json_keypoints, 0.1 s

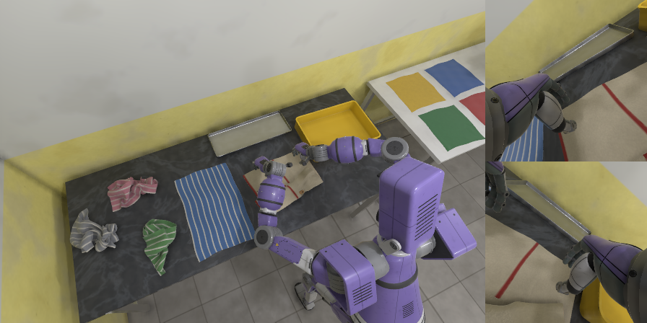R 631 -11 89, -1 0 -100, 100 6 -1, 41, tips 15 19 124, 21 75 126, 4 74 125, -12 74 122. L 636 192 90, -1 0 -100, -99 -14 1, 43, tips 15 -18 124, 21 -76 125, 4 -76 125, -12 -75 122. Base. Camera 98 532 1308, 45 -19 -87, -38 -92 0
{"right": {"points": [632.5, -11.0, 209.1, 601.0, -12.7, 89.4, 661.7, -9.2, 88.8], "thumb": [14.8, 18.6, 124.5], "index": [20.6, 74.7, 125.5], "middle": [3.9, 74.1, 125.4], "ring": [-12.4, 74.5, 121.6]}, "left": {"points": [636.3, 192.0, 210.4, 604.7, 187.7, 90.5, 666.7, 196.4, 90.2], "thumb": [15.2, -18.0, 124.4], "index": [21.0, -75.6, 125.3], "middle": [3.8, -75.6, 125.3], "ring": [-12.4, -74.6, 121.6]}, "base": [0.0, 0.0, 0.000]}

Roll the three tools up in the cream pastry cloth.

{"right": {"points": [645.5, -12.5, 202.1, 615.8, -13.9, 82.1, 675.1, -11.1, 82.1], "thumb": [14.8, 17.6, 124.5], "index": [20.6, 73.7, 125.5], "middle": [3.8, 72.4, 125.4], "ring": [-12.4, 72.4, 121.6]}, "left": {"points": [643.1, 190.7, 203.4, 615.8, 186.9, 83.5, 669.5, 194.5, 83.3], "thumb": [15.3, -20.0, 124.4], "index": [21.0, -72.6, 125.3], "middle": [3.8, -72.6, 125.3], "ring": [-12.4, -72.8, 121.6]}, "base": [0.0, 0.1, 0.000]}
